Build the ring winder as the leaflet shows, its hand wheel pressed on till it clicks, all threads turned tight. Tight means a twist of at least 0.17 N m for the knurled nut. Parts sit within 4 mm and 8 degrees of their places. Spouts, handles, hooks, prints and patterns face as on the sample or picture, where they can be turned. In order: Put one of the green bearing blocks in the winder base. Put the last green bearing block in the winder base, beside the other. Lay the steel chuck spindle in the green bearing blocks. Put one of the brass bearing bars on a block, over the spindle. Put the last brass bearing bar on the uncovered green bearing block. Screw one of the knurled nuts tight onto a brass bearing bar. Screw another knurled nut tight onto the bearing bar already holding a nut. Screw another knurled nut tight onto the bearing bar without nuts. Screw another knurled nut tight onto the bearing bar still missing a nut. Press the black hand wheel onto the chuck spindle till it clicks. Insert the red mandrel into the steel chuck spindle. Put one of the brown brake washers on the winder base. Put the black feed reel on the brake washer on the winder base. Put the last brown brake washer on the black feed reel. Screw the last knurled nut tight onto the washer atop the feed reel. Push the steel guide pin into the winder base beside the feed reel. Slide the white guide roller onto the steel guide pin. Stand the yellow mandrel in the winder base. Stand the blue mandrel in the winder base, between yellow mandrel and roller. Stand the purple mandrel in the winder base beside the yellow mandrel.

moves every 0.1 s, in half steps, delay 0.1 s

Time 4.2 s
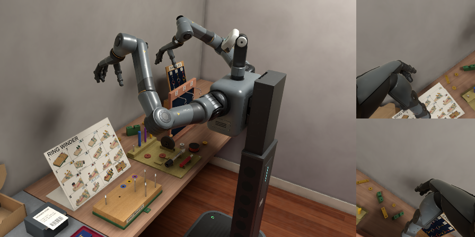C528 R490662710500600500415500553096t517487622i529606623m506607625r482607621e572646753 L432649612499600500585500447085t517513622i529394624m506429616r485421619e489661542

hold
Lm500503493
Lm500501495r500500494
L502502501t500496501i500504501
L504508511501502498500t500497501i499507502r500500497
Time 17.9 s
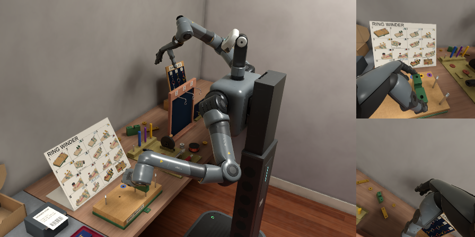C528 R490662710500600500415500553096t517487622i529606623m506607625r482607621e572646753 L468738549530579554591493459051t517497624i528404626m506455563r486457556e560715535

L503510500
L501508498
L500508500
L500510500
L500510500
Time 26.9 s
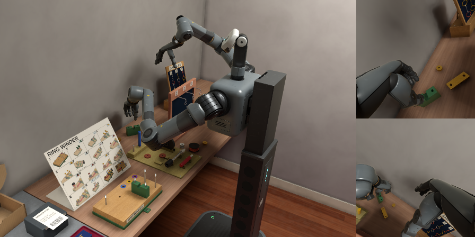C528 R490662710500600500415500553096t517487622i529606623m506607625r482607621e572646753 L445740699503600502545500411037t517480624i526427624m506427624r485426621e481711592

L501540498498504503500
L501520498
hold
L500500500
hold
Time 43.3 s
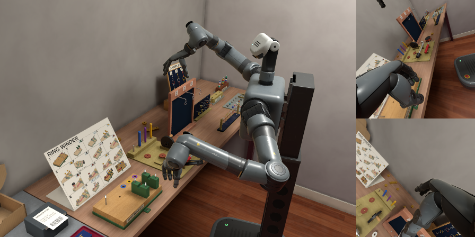C528 R507662670500600500404500529096t517487622i529606623m506607625r482607621e575646734 L508726535500600501523501403034t517478624i526428625m506428625r485428621e597691501

B472500500
R493504502 B487500500
hold
hold
hold
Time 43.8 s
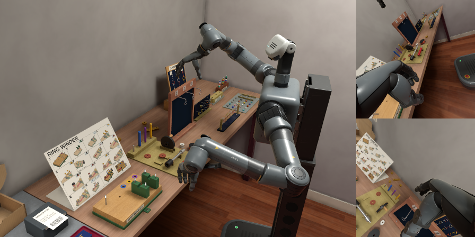C528 R519662667500600500404500529096t517487622i529606623m506607625r482607621e587646730 L520726531500600501523501403034t517478624i526428625m506428625r485428621e610691497

hold
hold
hold
hold
hold
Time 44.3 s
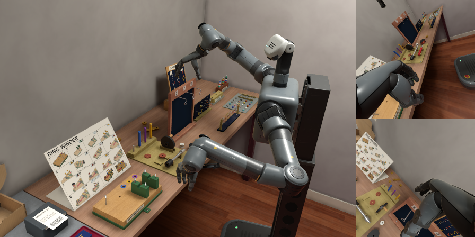C528 R519662667500600500404500529096t517487622i529606623m506607625r482607621e587646730 L521726531500600501523501403034t517478624i526428625m506428625r485428621e609691497

hold
hold
Lt500502500i500497501m500499500
Lt500510501i501487502m500492501r501508496
Lt500523501i502479502m500480502r502525481
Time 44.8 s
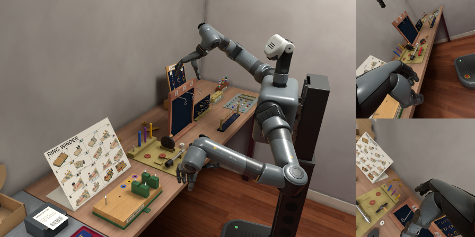C528 R519662667500600500404500529096t517487622i529606623m506607625r482607621e587646730 L520726531500600501523501403034t517478624i526428625m506428625r485428621e609691497

Lt500530498i503472498m500471500r502532461
Lt500525496i502481497m500473498r501522455
Lt500514497i501487497m500483498r500507467
Lr500500487
Lm500498500r500500495
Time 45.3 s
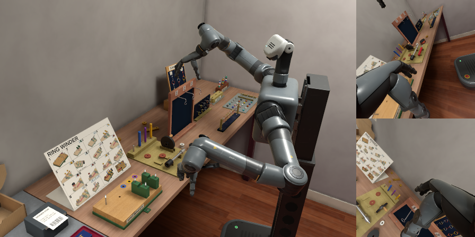C528 R519662667500600500404500529096t517487622i529606623m506607625r482607621e587646730 L520726531500600501523501403096t517511622i529397624m506395625r487460573e609691497

Lt500499500i500503501m500501500r500500497
L500502507500498500500t500494502i499511501m500507500
L498504519500496500500t500489502i498516501m500512500
L495508536500492500500t500484501m500512500
L492512557500486500500i499511500m500512500
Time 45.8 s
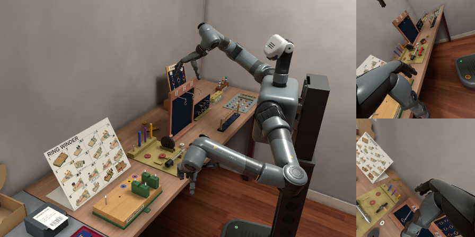C528 R519662667500600500404500529096t517487622i529606623m506607625r482607621e587646730 L520727533500600501524501403089t516508623i528405625m506400625r487460567e609691497

L489518577501482498500t500491499i499512500m500512500
L488520591501478498500t500490500i499512500m500512500
L487522599500476500500t500487500i499512500m500512500e478488496
L486522600502476501500t500487500i499511500m500512500e468486496
L486522600503478500500t500490500i500505500m500512500e458488495
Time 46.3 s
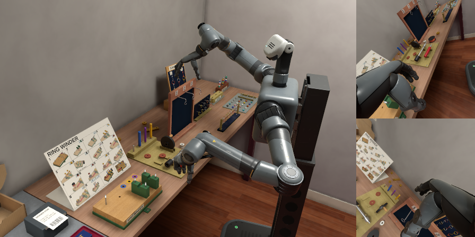C528 R519662667500600500404500529096t517487622i529606623m506607625r482607621e587646730 L517733558501600501543500410047t517486624i526425625m506420625r487460567e603690496

L484522599503478500500t500492500i500504500m500505500
L484522599502476501500t500498500m500504500
L486522600502476501500t500497500
L486522600503476500500i500502499m500503499r500500499e428536525
L484522599503476500500t501500500i500500499m500501500e432568539
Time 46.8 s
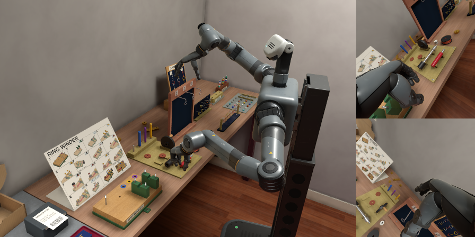C528 R519662667500600500404500529096t517487622i529606623m506607625r482607621e587646730 L513738582502600502560500420032t517478624i526430625m506429625r487460567e589688497

L486524600502476501500t500499500i500499500
L486524600500476500500i500499501
L486522600501476498500r500500501
L486522600503476500500
L488520591502478501500
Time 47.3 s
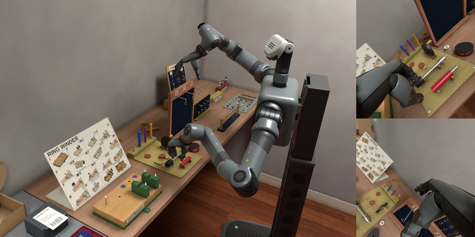C528 R519662667500600500404500529096t517487622i529606623m506607625r482607621e587646730 L509745609503600503577500436030t517476624i526430625m506430625r487460566e570709513

L490516578500482500500
L493512558500488500500
L496508535502492501500
L498504516
L499500504500498500500
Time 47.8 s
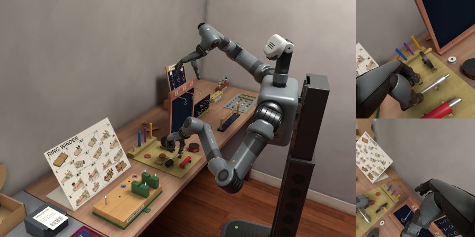C528 R519662667500600500404500529096t517487622i529606623m506607625r482607621e587646730 L507749628502600504586500448029t517476624i526430625m506430625r487460567e562720531

hold
hold
L501508498500502500500
L501516498
L501524498500502500500
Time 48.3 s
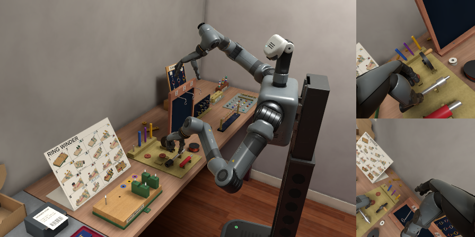C528 R519662667500600500404500529096t517487622i529606623m506607625r482607621e587646730 L507749629502600504586500449029t517476624i526430625m506430625r487460567e562721532

L501526498
L500526500
L500528500
L500524500
L501518498
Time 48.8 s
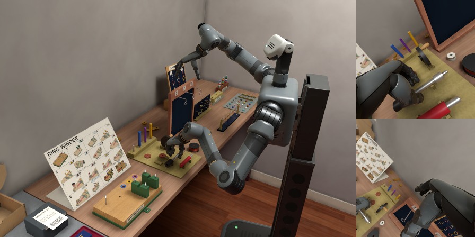C528 R519662667500600500404500529096t517487622i529606623m506607625r482607621e587646730 L507757629503600504585500448029t517476624i526431625m506430625r487460567e564722532

hold
L500502500
hold
Lt500495500i499506500m500505500
hold
Lt500495500i499507500m500505500
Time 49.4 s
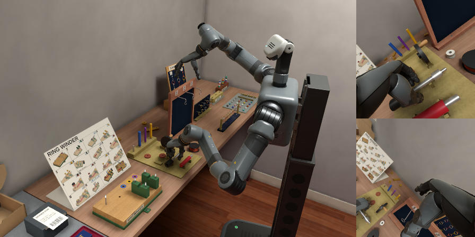C528 R519662667500600500404500529096t517487622i529606623m506607625r482607621e587646730 L507759629502600504585500448028t517475624i525432625m506431625r487460567e565723532

Lt500495500i499507500m500506500
Lt500496500i499507500m500505500
Lt500496500i499507500m500506500
Lt500495500i499507499m500506500
Lt500500499i500502499m500506500
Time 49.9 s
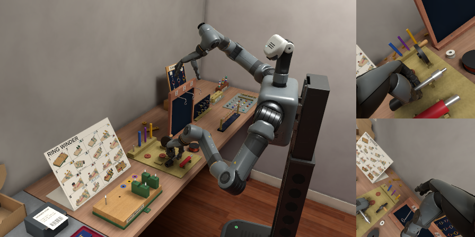C528 R519662667500600500404500529096t517487622i529606623m506607625r482607621e587646730 L507759629502600504585500448011t517468624i524442626m506440625r487460567e565723532

Lt500498499i500504498m500501499
Lt502482494i499511496m500507496r500500498
Lt504467487i498518493m500513492r500500497
Lt506458478i498523489m500518489
Li498523489r500500497
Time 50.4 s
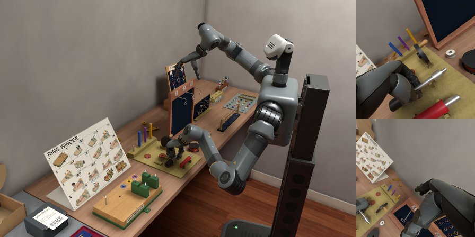C528 R519662667500600500404500529096t517487622i529606623m506607625r482607621e587646730 L507759629503600504585500448007t516467623i524444625m506444624r487460565e565723532

Lt506460479i498524489r500500497
L500498500r500500497
Lt507461479r500500497
hold
Lr500500497
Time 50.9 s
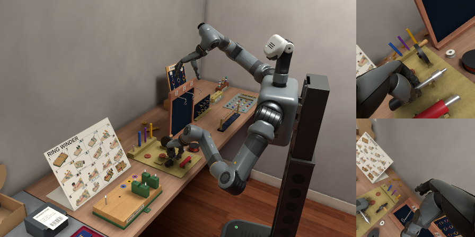C528 R519662667500600500404500529096t517487622i529606623m506607625r482607621e587646730 L507759628503600504585500448006t516466623i524444625m506444624r487460561e565723532

hold
L500496500
Li498524488r500499499
hold
hold
L500486500r500499499
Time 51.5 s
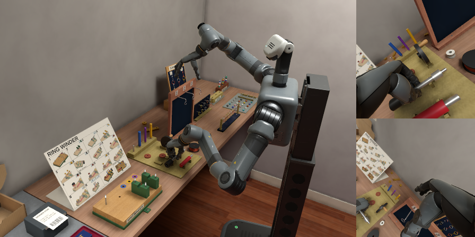C528 R519662667500600500404500529096t517487622i529606623m506607625r482607621e587646730 L507759628503600504585500448006t516466623i524444625m506444624r487459558e565723532

L500470500
L500446500
L500424497
L490416477
L480424454497500500500
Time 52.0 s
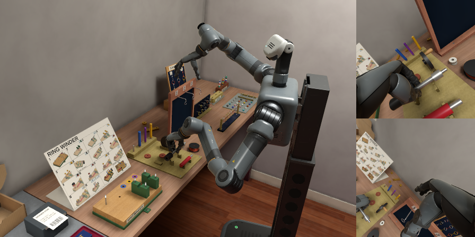C528 R518662667500600500404500529096t517487622i529606623m506607625r482607621e587646730 L507746628502600505585500448006t516466623i524444625m506443624r487458557e562721532

L468442430
L461460417499498502500
L458472410499498502500e520460445
L458476410496500502500e520458447
L457478411e523462454
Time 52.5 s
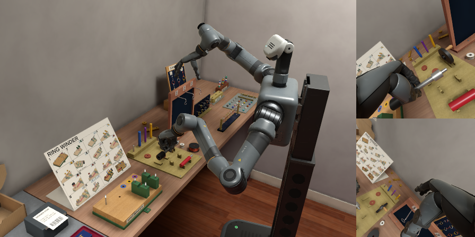C528 R518662667500600500404500528096t517487622i529606623m506607625r482607621e587646730 L496734607502600503586500449006t516466623i524444625m506443624r487458557e563711520

L457478411e523464460
L457478409497498500500
L457478409496498502500
L458478410
L458480410
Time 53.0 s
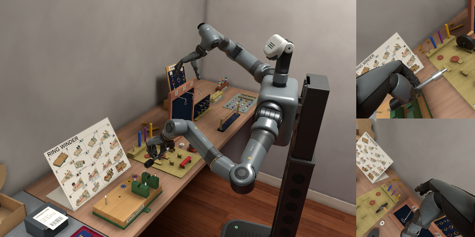C528 R518662667500600500404500529096t517487622i529606623m506607625r482607621e587646730 L484729582501600501586500449006t516466623i524444625m506443624r487458557e569702509

L458482410496498502500
L460490414t508461479r500499500
L468516433
L480538457
L490540480
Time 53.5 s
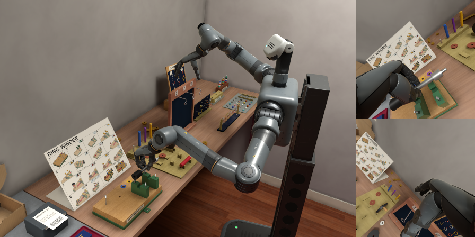C528 R518662667500600500404500529096t517487622i529606623m506607625r482607621e587646730 L474729560500600500586500450006t516466623i524444625m506444624r486457557e572697506

L498528496
L502512501
L503500502499500502500
hold
hold
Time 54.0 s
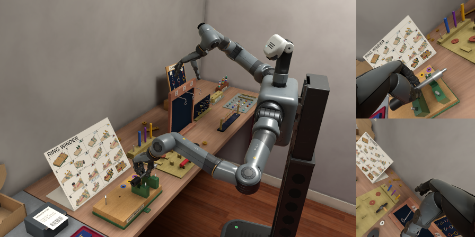C528 R518662667500600500404500529096t517487622i529606623m506607625r482607621e587646730 L473735558500600499586500450006t516466623i524444625m506444624r486457557e574699506

L500498500
L501502498501500498500
L501506498504500498500
L501506498504500498500
L500506500
L500508500
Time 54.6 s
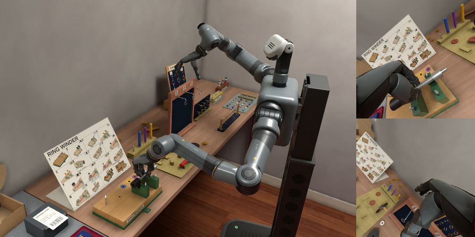C528 R518662667500600500404500529096t517487622i529606623m506607625r482607621e587646730 L473737558501600502586500450006t516466623i524444625m506444624r486457557e574700506

L502508501
L502508501
L500508500
L500508500
L502506501
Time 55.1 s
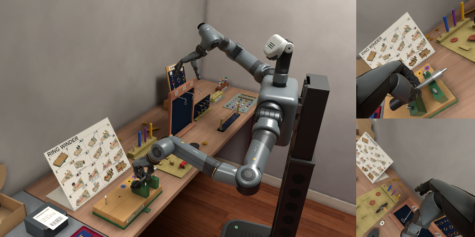C528 R518662667500600500404500529096t517487622i529606623m506607625r482607621e587646730 L473740558501600502586500450006t516466623i524444625m506444624r486457557e574701507

L503506500
L503508500
L500508500
L500508500
L500508500
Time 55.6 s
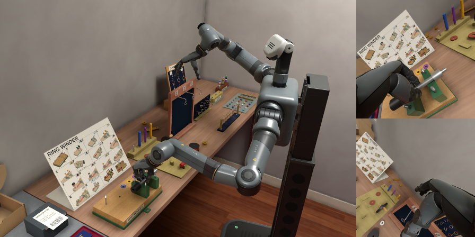C528 R518662667500600500404500529096t517487622i529606623m506607625r482607621e587646730 L473743558501600502586500450006t516466623i524444625m506444624r486457557e575702507

L502508501
L502506501
hold
hold
hold
